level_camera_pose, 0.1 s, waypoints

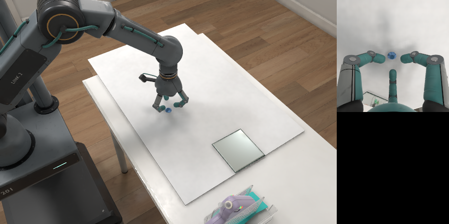R -2 807 679, 0 100 0, 70 0 72, 37, tips 0 -27 133, 23 13 133, -23 13 133. Camera 840, 0 78 62, 100 0 0
R499702420500600500570500572037t500500500i500500500m500500500

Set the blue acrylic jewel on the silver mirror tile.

R499709420500600500570500572038m500500501
